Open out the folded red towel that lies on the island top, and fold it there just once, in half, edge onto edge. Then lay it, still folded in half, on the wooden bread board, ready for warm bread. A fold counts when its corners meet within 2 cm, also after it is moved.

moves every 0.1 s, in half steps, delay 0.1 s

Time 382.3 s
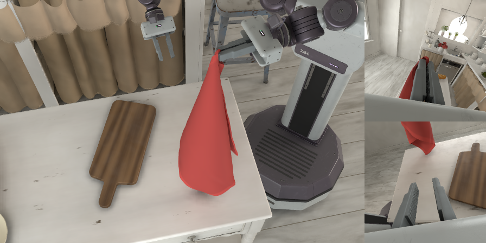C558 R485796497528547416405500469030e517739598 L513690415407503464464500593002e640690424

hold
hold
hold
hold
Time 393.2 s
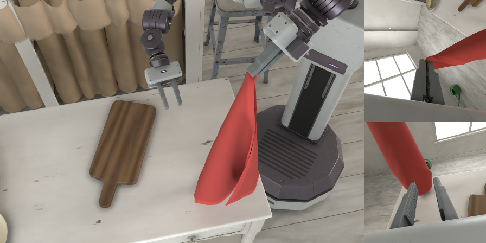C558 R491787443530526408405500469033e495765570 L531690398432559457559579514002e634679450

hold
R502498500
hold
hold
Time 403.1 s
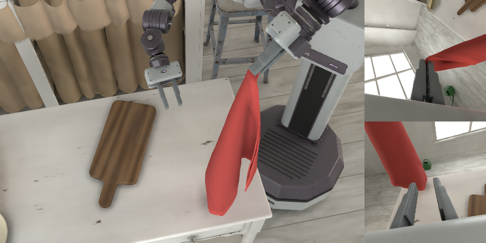C558 R491787443530526408405500469033e495765570 L532689399432561458555579526002e633679450

L519482511541466511500
L519482511539466511500
L515484513539464513500
L515486513537464515500e461518511
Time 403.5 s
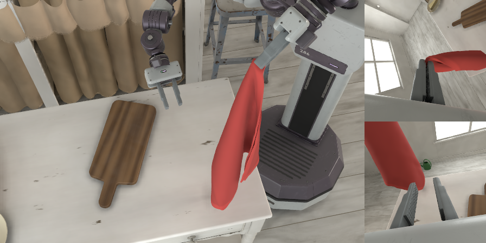C558 R491787443530526408405500469033e495765570 L535685401437567461540572557002e623682455

L513490511537462517500e479510507
L513492509535462517500e492504503
L511494509535462518500e496504502
L507494509535462518500e496502500
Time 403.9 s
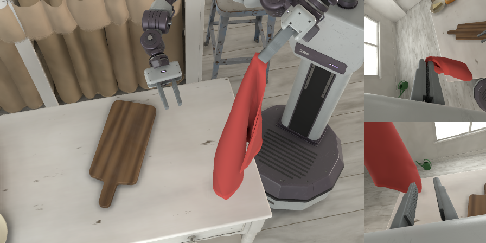C558 R491787443530526408405500469033e495765569 L536683403439570463516557581002e619684457

L505494508535462518500e494504500
L505496508533462518500e492504499
L506498506533462520500e494504502
L504498506533460520500e496502500
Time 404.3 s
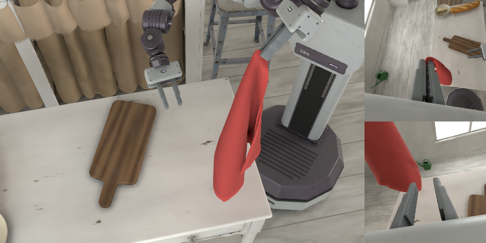C558 R491787443530526408405500469033e495765569 L537682404441572464489537592002e619684458

L504498506533460520500
L504498506531462520500e494504502
L502500506531462522500e494502502
L502500506531460520500e496500502
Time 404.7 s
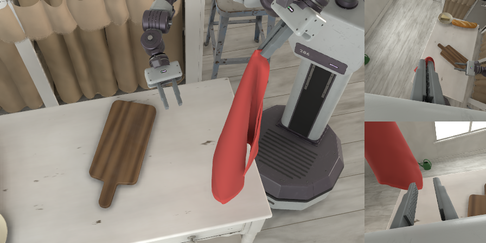C558 R491787443530526408405500469033e495765569 L536682405441572464461514591002e619684459

L502500506533460520500
L502500504531460520500e494504502
L500502504531460522500
L500502504531460522500e500500502
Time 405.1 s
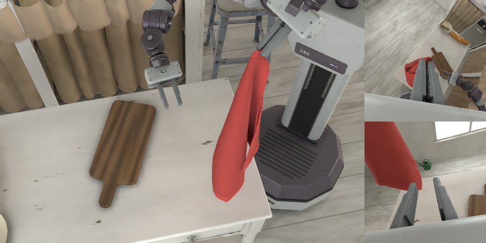C558 R491787443530526408405500469033e495765569 L535682406441572463436487576002e619684459

L500502504530462524500
L500502502528462524500
L500502502528462524500e490506499
L496504502528460524500
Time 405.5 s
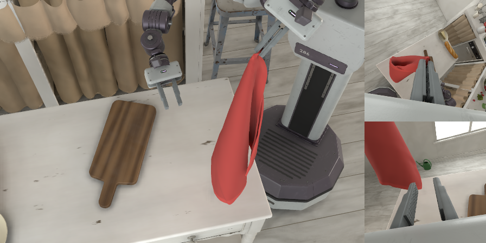C558 R491787443530526408405500469033e495765569 L535683407440570462424466556002e619683460

L494504500530460524500e494504500
L494506500528462524500
L494506498528462526500
L494506498528462528500e490508497
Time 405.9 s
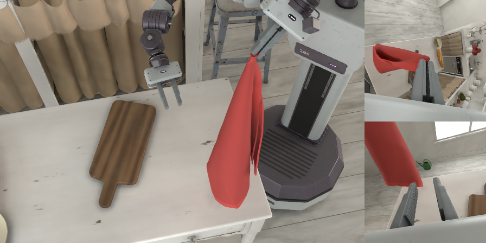C558 R491787443530526408405500469033e495765569 L533684406440569460420445526002e618684460

L492508497528462528500
L492508497528464528500e492506495
L492506497528464528500e486508495
L494506498528464528500e490506493
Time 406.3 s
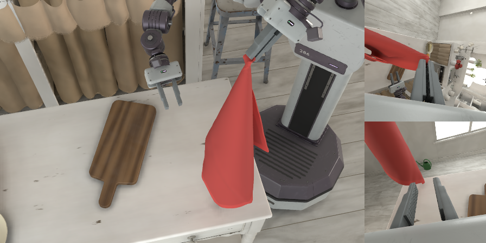C558 R491787443530526408405500469033e495765569 L530686406437565457431428491002e617685459

L492508497528464528500e492506493
L492508497530464528500e495506492
L492508497530466530500e499504490
L494506498528468528500e501504488
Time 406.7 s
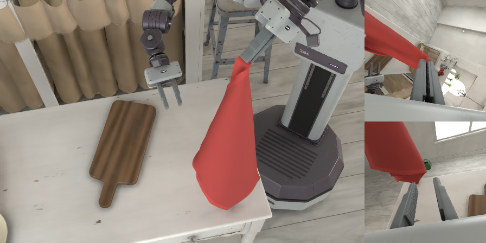C558 R491787443530526408405500469033e495765569 L528687405437563455448422466002e617685458

L498504498517480519500
L502500500507490509500
hold
hold
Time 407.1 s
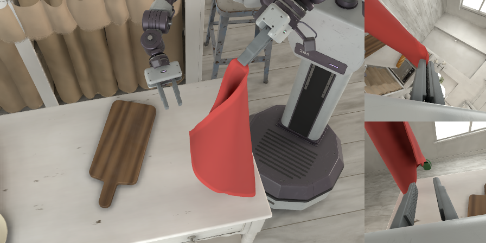C558 R491787443530526408405500469033e495765569 L526688404435560453465422449002e618685456

hold
hold
hold
L508500503
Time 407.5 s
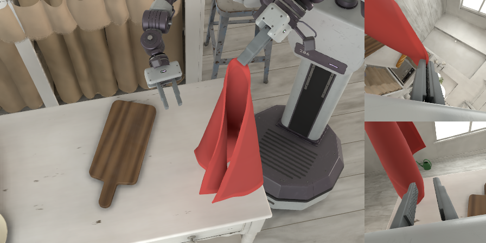C558 R491787443530526408405500469033e495765570 L526688404436560453465422449002e617685457

hold
L508500503
hold
L506500500
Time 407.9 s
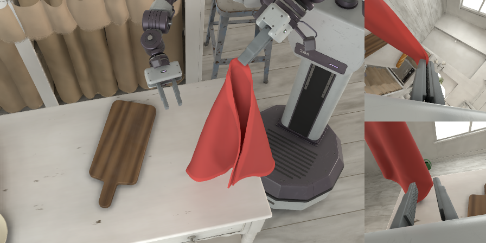C558 R491787443530526408405500469033e495765569 L526688404436560453465422449002e618685457

hold
hold
hold
hold
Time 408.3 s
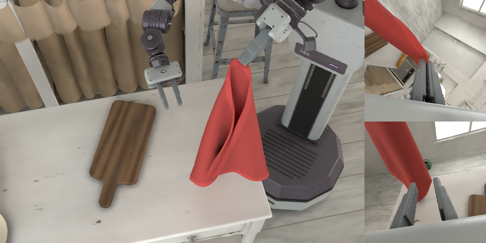C558 R491787443530526408405500469033e495765569 L526688404436560453465422449002e618685456

hold
hold
hold
hold
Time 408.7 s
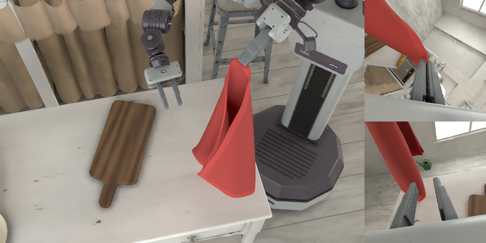C558 R491787443530526408405500469033e495765569 L526688404436560453465422449002e618685456

hold
hold
hold
hold
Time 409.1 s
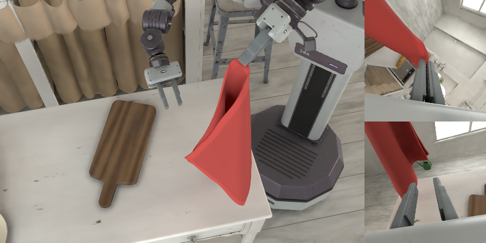C558 R491787443530526408405500469033e495765569 L526688404436560453465422449002e618685456

hold
hold
hold
hold
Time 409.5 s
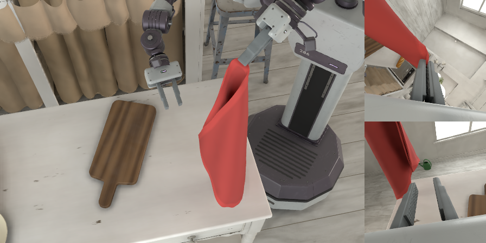C558 R491787443530526408405500469033e495765569 L526688404436560453465422449002e618685456

hold
hold
hold
hold
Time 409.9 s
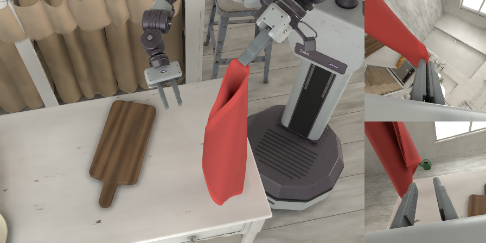C558 R491787443530526408405500469033e495765569 L526688404436560453465422449002e618685456

hold
hold
hold
hold
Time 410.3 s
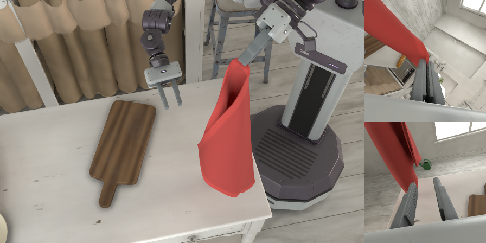C558 R491787443530526408405500469033e495765569 L526688404436560453465422449002e618685456

hold
hold
hold
hold
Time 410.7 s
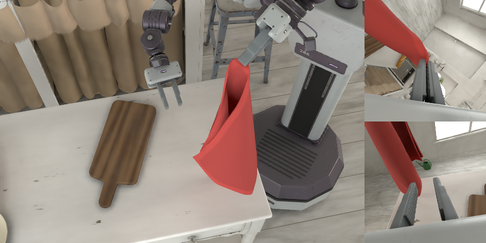C558 R491787443530526408405500469033e495765569 L526688404436560453465422449002e618685456

hold
hold
hold
hold
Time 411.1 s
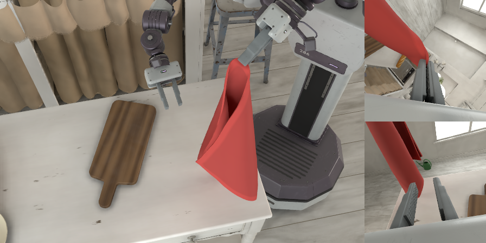C558 R491787443530526408405500469033e495765569 L526688404436560453465422449002e618685456

hold
hold
hold
hold
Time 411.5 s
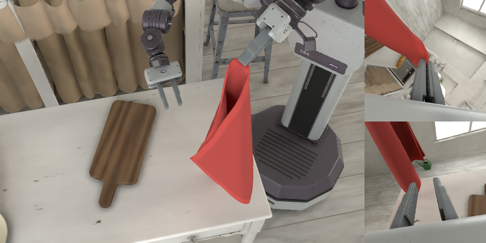C558 R491787443530526408405500469033e495765569 L526688404436560453465422449002e618685456

hold
hold
hold
hold
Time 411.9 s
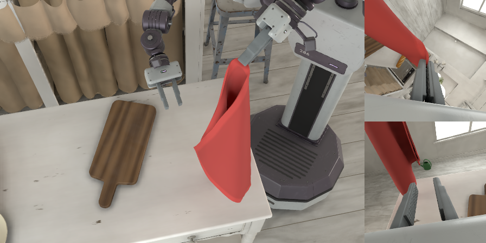C558 R491787443530526408405500469033e495765569 L526688404436560453465422449002e618685456

hold
hold
hold
hold
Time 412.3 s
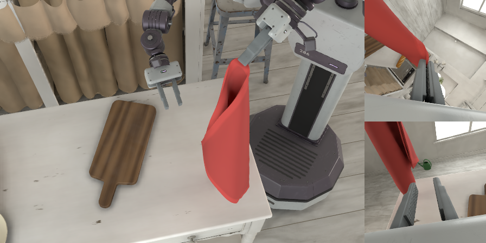C558 R491787443530526408405500469033e495765569 L526688404436560453465422449002e618685456

hold
hold
hold
hold
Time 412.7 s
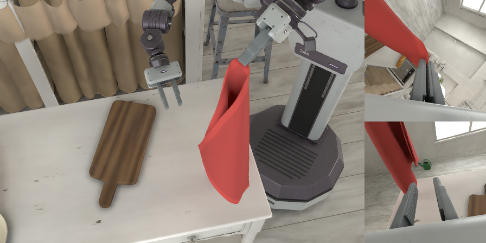C558 R491787443530526408405500469033e495765569 L526688404436560453465422449002e618685456

hold
hold
hold
hold
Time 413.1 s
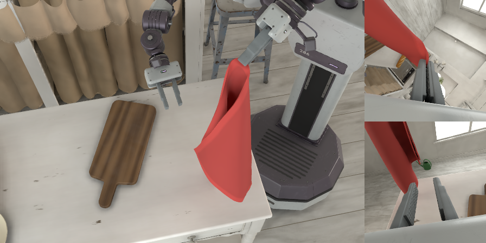C558 R491787443530526408405500469033e495765569 L526688404436560453465422449002e618685456

hold
hold
hold
hold
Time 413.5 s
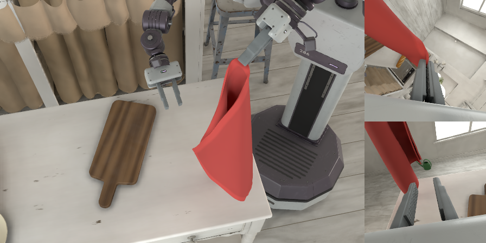C558 R491787443530526408405500469033e495765569 L526688404436560453465422449002e618685456

hold
hold
hold
hold
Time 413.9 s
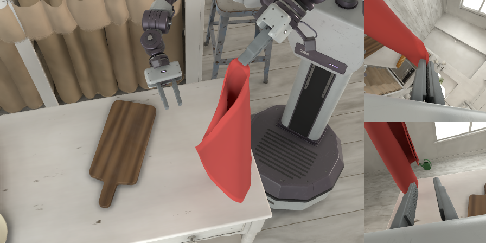C558 R491787443530526408405500469033e495765569 L526688404436560453465422449002e618685456

hold
hold
hold
hold
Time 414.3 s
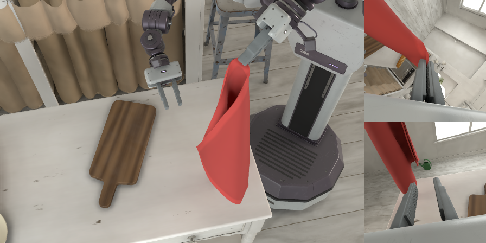C558 R491787443530526408405500469033e495765569 L526688404436560453465422449002e618685456

hold
hold
hold
hold
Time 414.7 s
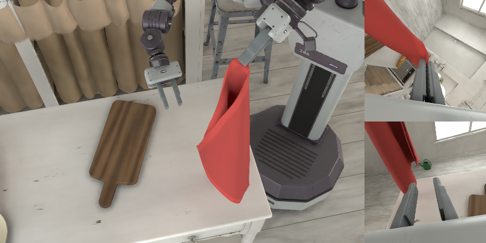C558 R491787443530526408405500469033e495765569 L526688404436560453465422449002e618685456

hold
hold
hold
hold
